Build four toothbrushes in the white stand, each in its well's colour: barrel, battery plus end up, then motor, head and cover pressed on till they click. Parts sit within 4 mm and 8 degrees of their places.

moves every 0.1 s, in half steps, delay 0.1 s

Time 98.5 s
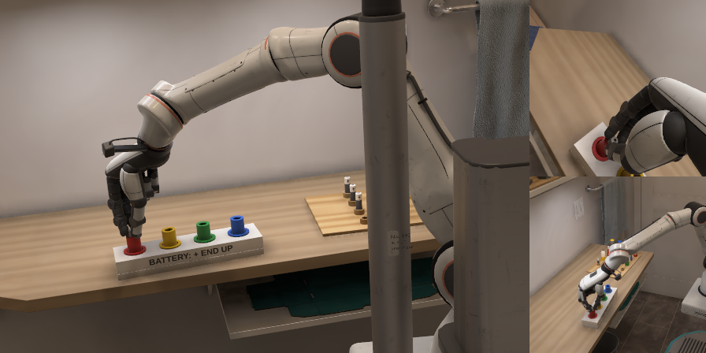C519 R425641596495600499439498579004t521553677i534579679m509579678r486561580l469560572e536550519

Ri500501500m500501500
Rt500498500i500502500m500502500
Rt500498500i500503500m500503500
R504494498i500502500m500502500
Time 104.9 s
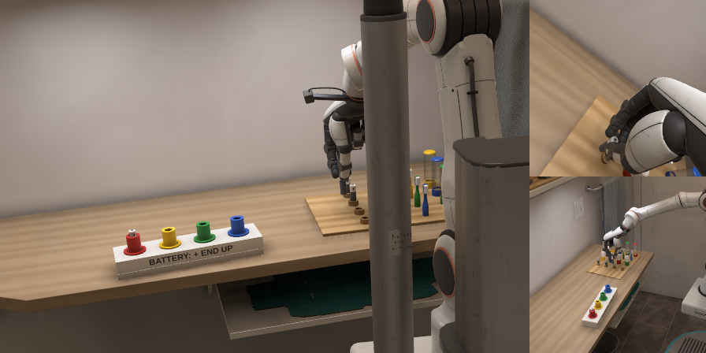C519 R533634641500600500482500598003t522555676i534581678m508578678r486559581l469559573e568540513

R409472458499488503500r499502499
R409476458499488503500
R406476457498488501500
R407478458500488500500
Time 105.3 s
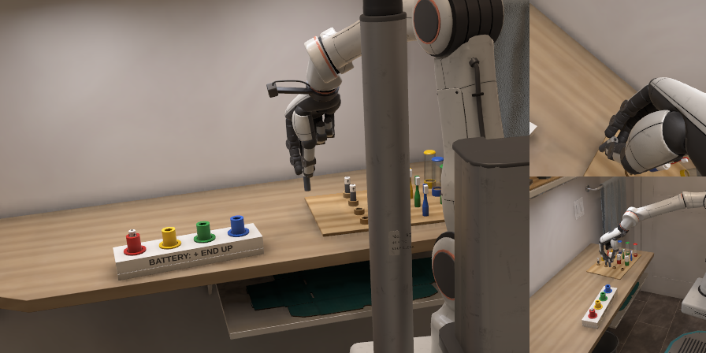C519 R512628632500600500474500597003t522555676i534580678m508578678r486561580l469559573e567540509

R406480457499486503500
R406482457499486503500
R407482458499488503500
R407484458499488503500
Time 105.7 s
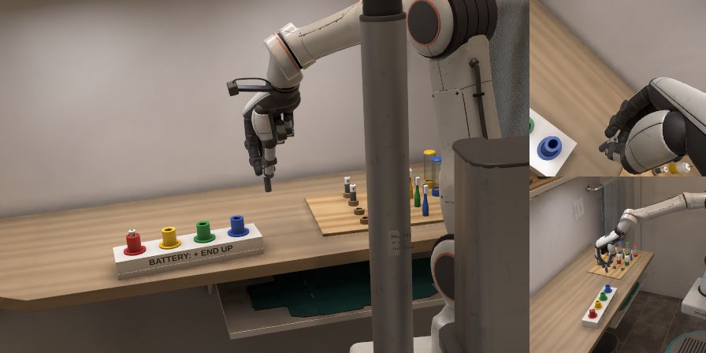C519 R489623622501600501464500593003t522555676i534580678m508578678r485561580l469559572e563540509

R404486457499488503500
R406488457501488502500
R406490457499488503500
R407494458499488503500
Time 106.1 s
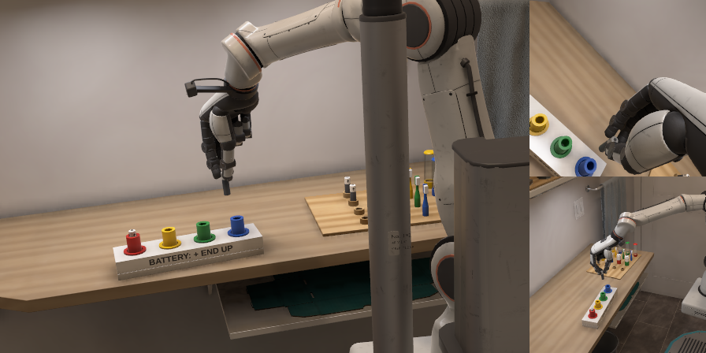C519 R470621613500600501457500590003t522555676i534580678m508578678r485561580l469559572e559541510

R410502459498488501500
R412512460501488502500
R431526468501490502500
R453536477499494503500
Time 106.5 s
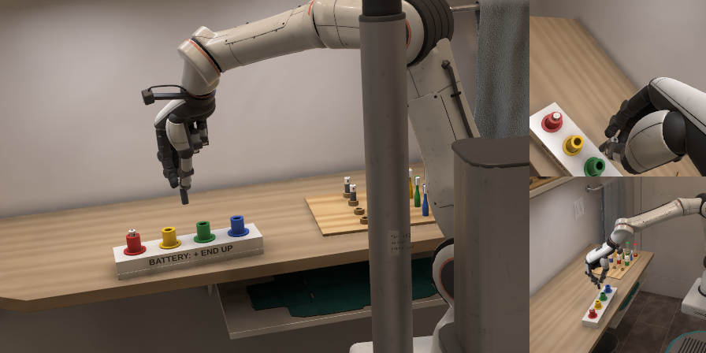C519 R449621604501600501449500586003t522555676i534580678m508578678r485561580l469559572e550543513

R475538489
R493532494t499506499i499496499
R502520499
hold
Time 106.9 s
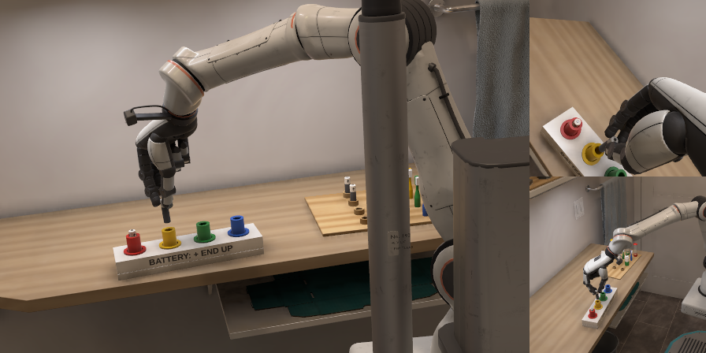C519 R442630601500600500447500585003t521554676i534580678m508578678r485561580l469559572e546545515

hold
R504496498
hold
hold
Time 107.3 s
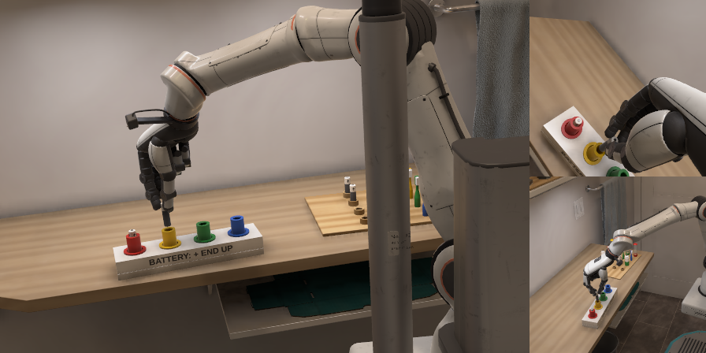C519 R442630601500600500447500585003t521555677i534580678m508578678r485561580l469559572e546545515

R505504498502500504500
R507510497503500507500
R506512495
R503512497
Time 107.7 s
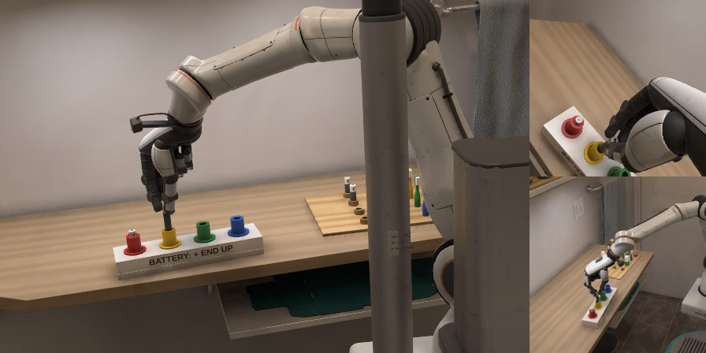C519 R443632601497600501447497585003t521555677i534580678m508578678r485561580l469559572e548544514

R502512499
R502516499
R502524499
R502530499
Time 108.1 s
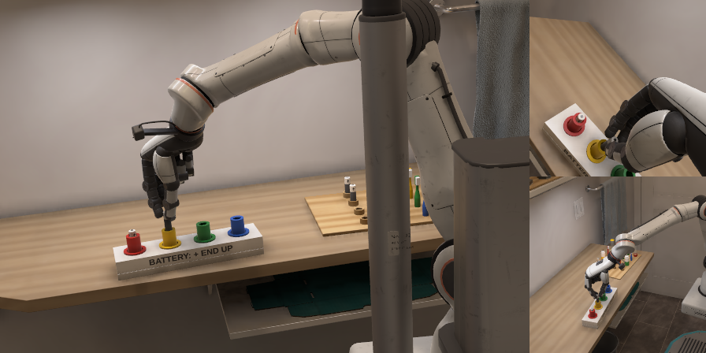C519 R443637601497600501447497585003t521555677i534580678m508578678r485561580l469559572e547544515

R502526499
R503518497
hold
hold
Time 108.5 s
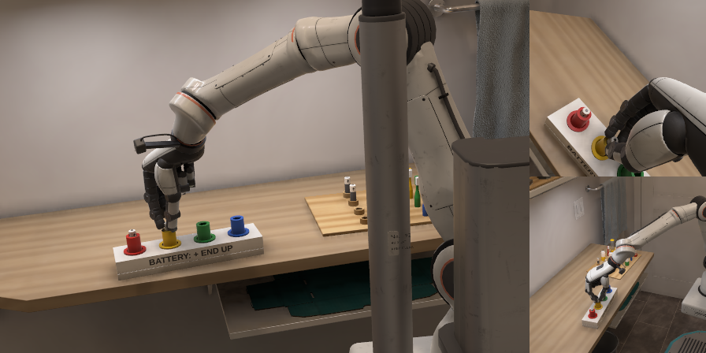C519 R443641601497600501447497585003t521555677i534580678m508578678r485561580l469559572e546545515

R502498499
hold
Rt501505498m500498499
Rt500502500i500499500m500499500
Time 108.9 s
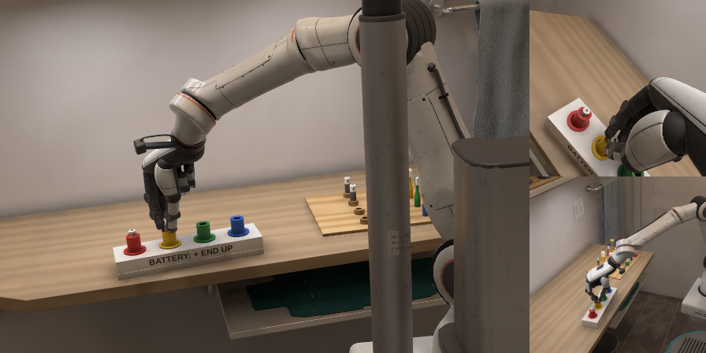C519 R443641601497600501447497585003t521555677i534580678m508578678r485561580l469559572e546545515

R502496499t500499500i500501500m500501500
Rt500499500i500502500m500502500
R502496499t500498500i500502500m500502500
Rt500497500i500502500m500503500
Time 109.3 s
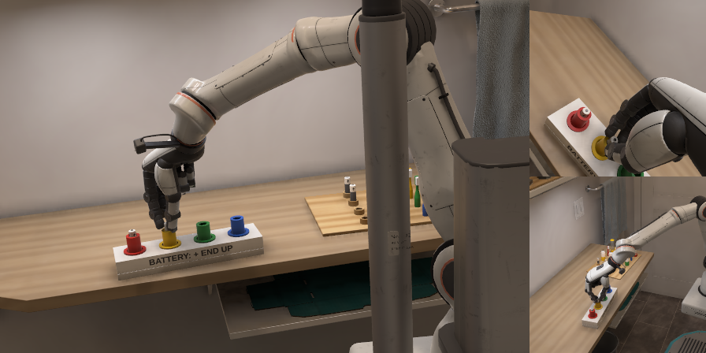C519 R443641601497600501447497585007t521553677i534582678m508580678r485561580l469559572e546545515

R502494499t500498500i500502500
R504480498t500494500i500506500m500506500r500499502l500499502
R507464501i500504500r500499505l500499505
R523454512500502500500r500498505l501498505
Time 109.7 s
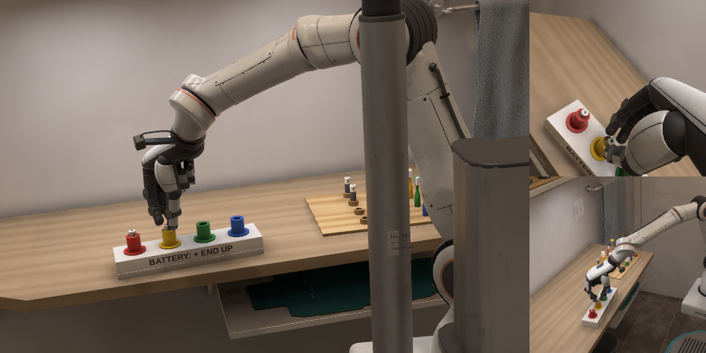C519 R443638601496600501447497585016t521548677i534586678m508585678r486560581l468559574e546545515

R541456523500504500500r500498509l501498507
R563462538500508500500l501498506
R581472545497510499500r500501505l500500504
R588480550499510498500r500500503l501500502
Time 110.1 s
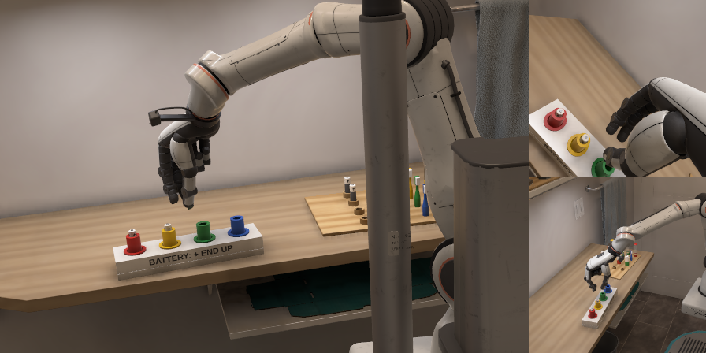C519 R453630607496600501451497587019t521546677i534587678m508587678r486558591l469556582e551543513

R591486551499510498500l501500502
R592490553499512498500
R591494551499512498500r500499501
R592496553501512497500
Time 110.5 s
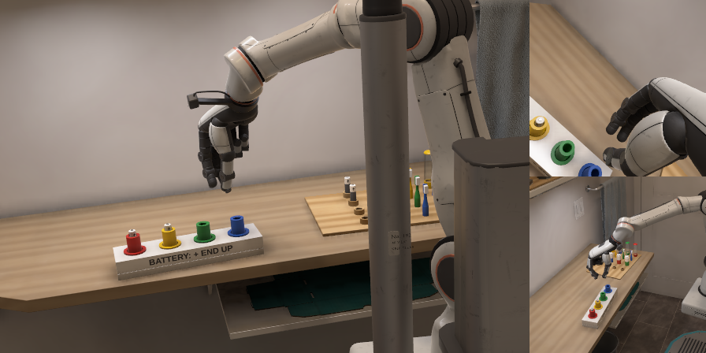C519 R473627619497600500458498591020t521546677i534587678m508587678r486558593l470556584e558541513

R591498551501512497500
R591500551501512497500
R591500551499512498500
R591502551499510498500
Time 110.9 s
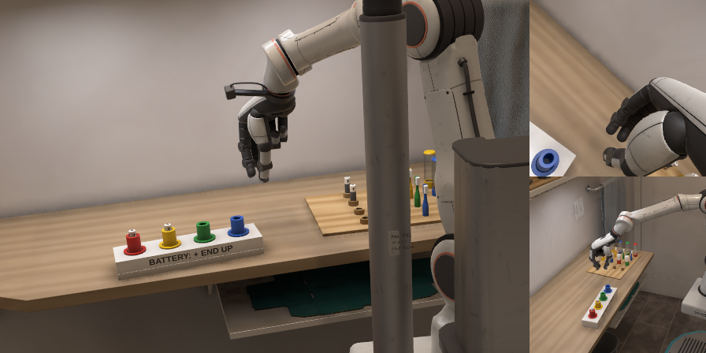C519 R493627631498600500466499594020t521546677i534587678m508587678r486557594l470556584e561541513

R591502551501510497500
R591504551501512497500
R591504551501512497500
R591508551501512497500
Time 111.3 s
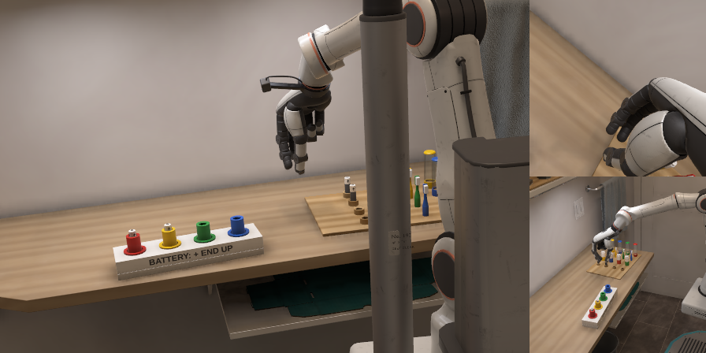C519 R513628642498600500474500597020t521546677i534587678m508587678r486557594l470556584e564542517

R588512550501512497500
R587518548501512497500
R586524549501510497500
R573534542502508499500
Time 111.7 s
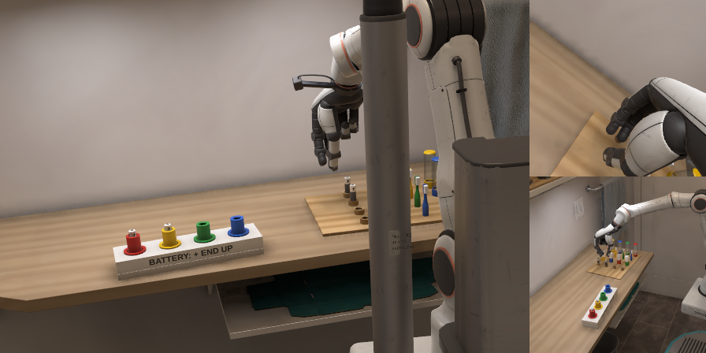C519 R532632654499600499482501598020t521546677i534587678m508587678r486557594l470556584e566543523

R558542531502508499500
R534540518
R513532505
R504518498
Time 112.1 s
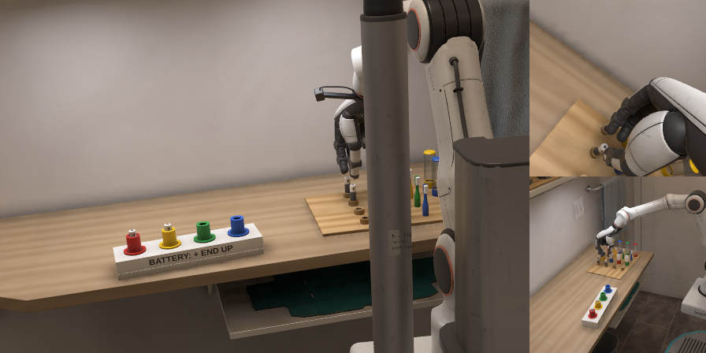C519 R542641660499600499486501599020t521546677i534587678m508587678r486557594l470556584e567546531

hold
hold
hold
R499498498
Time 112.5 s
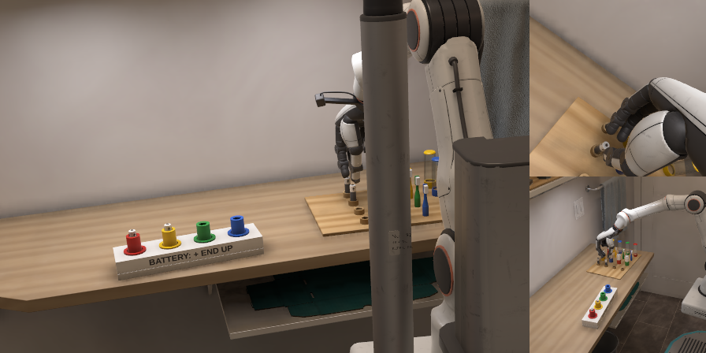C519 R543642660500600500486500599020t521546677i534587678m508587678r486557594l470556584e567546531

hold
R499498498
R499498498
hold
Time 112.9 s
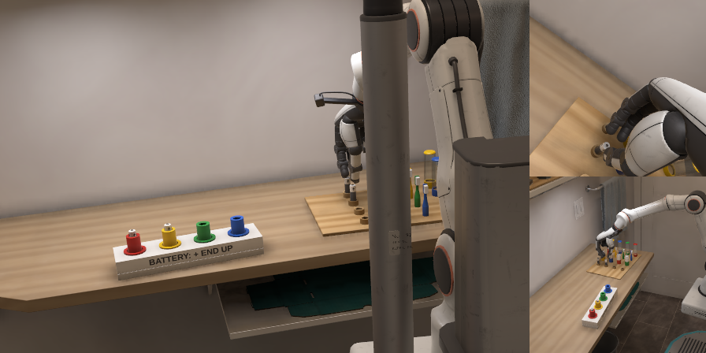C519 R542642660500600500486500599020t521546677i534587678m508587678r486557594l470556584e567546531

hold
R503514497
R502528495t500504500i499496500m501497500
R503532497t501504499i499497499m500498499
R501524497t501508498i499496499m500496499r500500497l501500497
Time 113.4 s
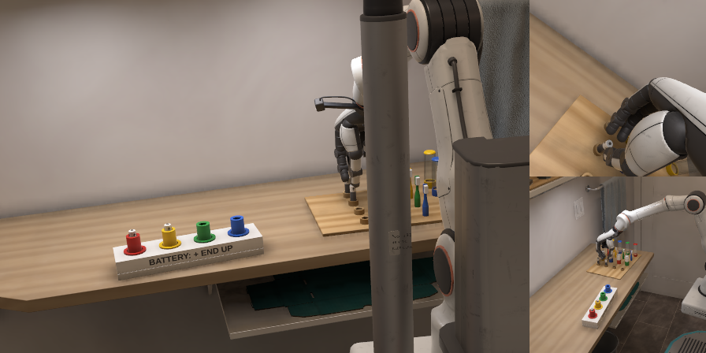C519 R542646660500600500486500599016t521548677i534585678m509585678r486557594l470556584e567547532

R501514497t500501500i500499500m500499500r500500501l500499500
R501504497t500503500i500498500m500498500r500500499l500500499
Rt500505499i500497499m500498499r500500496l500501497
Rt500500499i500499500m500499500r500500501l501500501
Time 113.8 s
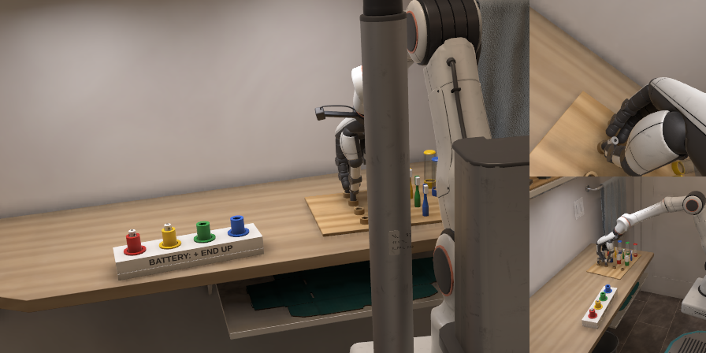C519 R542649660500600500486500599010t522551676i533583678m509583678r486557593l469555584e567547533

Rt500502499i500498499m500498499r500501500l501500500
Rt500504499i500497499m500497499r500501497l501501497
Rr500500496l501501496
Rr500500496l501501496
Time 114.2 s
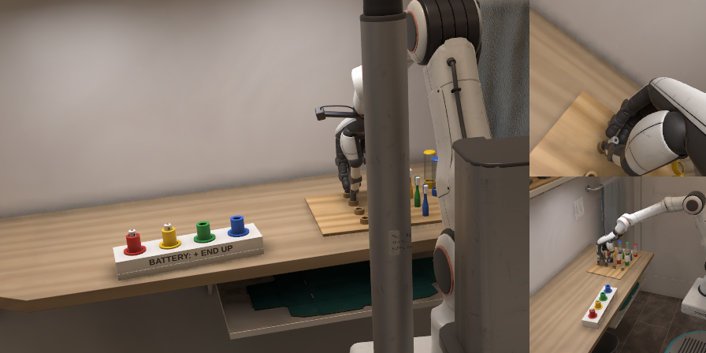C519 R542649660500600500486500599005t522554675i534580677m509581677r486558589l470557580e567547533

Rr500501496l500501497
Rr500501496l500501497
Rt500502499i499499500r500501496l500501497
Rt500501500m500499500r499501497l500501497
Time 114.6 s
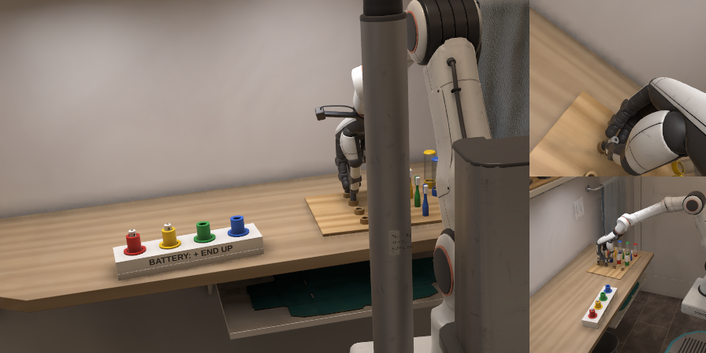C519 R542649660500600500486500599005t522554675i534580677m509581677r486558585l470558577e567547533

Rr499502498l500500499
R504498498i500499500
Rt500503499
hold
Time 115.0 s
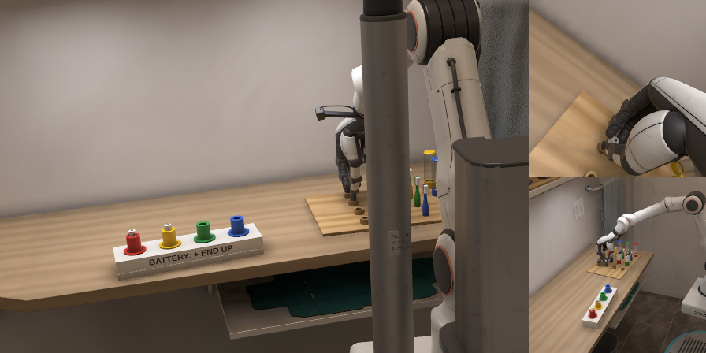C519 R543649660500600500486500599006t522554676i533581678m509581677r486560582l469558575e567547533

Rm500498499
hold
R501488497
R501470497
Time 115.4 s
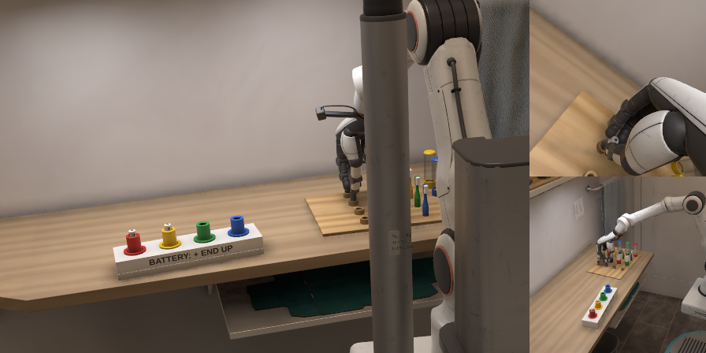C519 R543649660500600500486500599005t522554676i533581678m509581677r486560582l469558575e567547533

R495454494
R484444488500498500500r500500501l501500501
R463444475500494500500
R441448461500490500500i500498500
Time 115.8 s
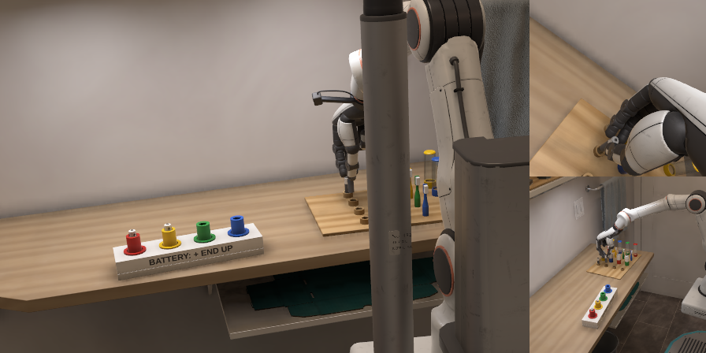C519 R540639658500600500485500599005t522554676i533581678m509581677r486560583l469558575e567545529

R425456450499488498500
R421462446499488498500
R417468441498488501500t500504499r500500499l500500499
R415472442499488503500i499498499r500500498
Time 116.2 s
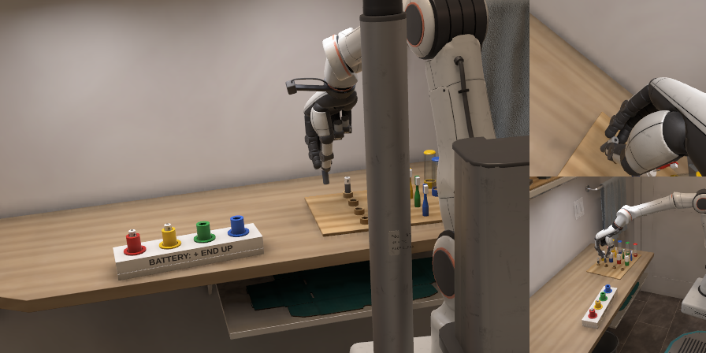C519 R521630646501600501476500597005t522554676i534580678m509581677r486560583l469558575e565542518

R416476444498486501500t500505499r500501497l500501498
R416478444498486501500m500497499
R415478442498486501500r500501498l500501498
R415480442499486503500i500497499
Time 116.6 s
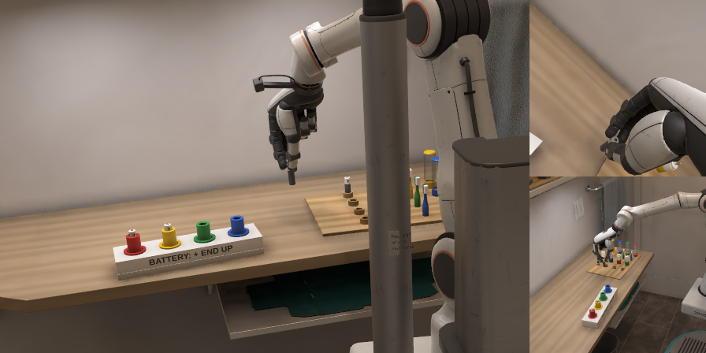C519 R504625635501600500467500595005t521555676i533580678m509581677r486561581l469559573e564541514

R413480443499486503500
R415484442498488501500
R413486443498488501500
R415492442499486503500
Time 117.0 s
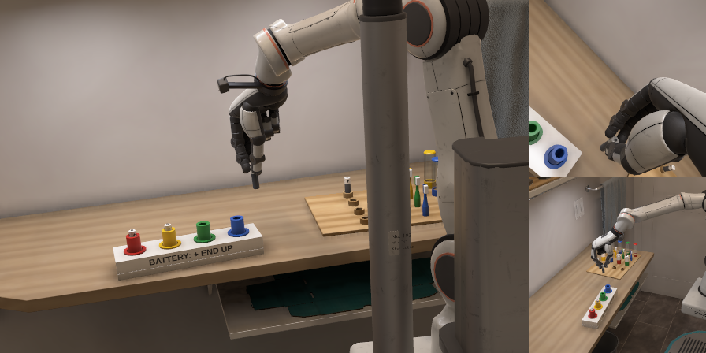C519 R485622622501600501459500591004t521555676i534580678m509581677r486561580l468560572e562540511

R416498444499486503500
R416504444499486503500
R430516450498488501500
R445530461498492501500t501505498
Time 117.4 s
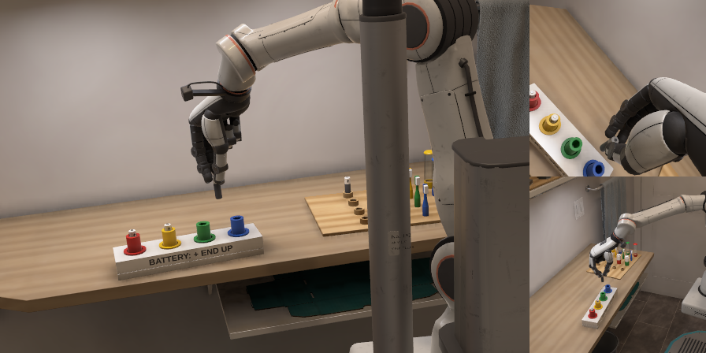C519 R465623609501600500448500586004t521555676i534580678m509581677r486561580l468560572e557541510

R468536477499496503500l501500500
R486538489
R501526497
hold
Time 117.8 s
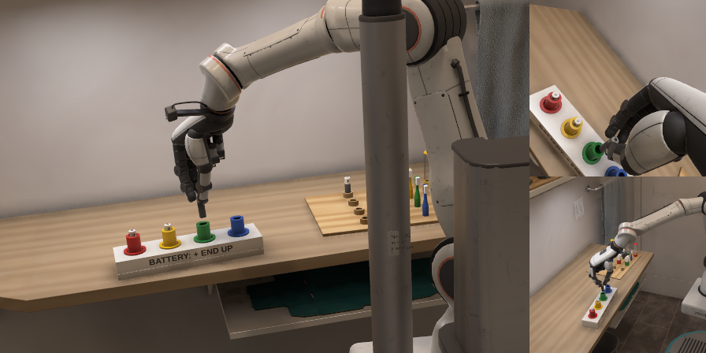C519 R460630606501600500447500585004t522555675i534580678m509581677r486561580l469560572e555542511

hold
hold
R502498499
R502502499502498504500
R503506497506498508500
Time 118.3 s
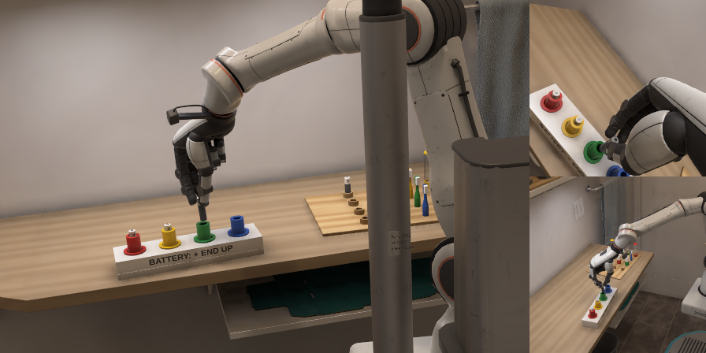C519 R460631606500600500447500585004t522555675i534580678m509581677r486561580l469560572e555542512

R505508496506500508500
R503508497
R502512499
R502516499
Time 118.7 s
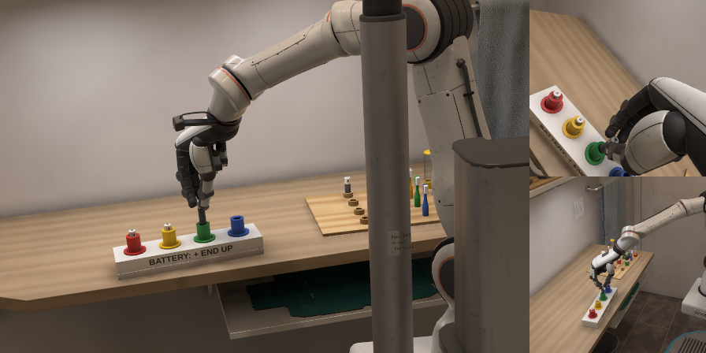C519 R460633606496600503446495584004t522555675i534580678m509581677r486561580l469560572e557541510

R504520498
R504526498
R502528499
R502522499
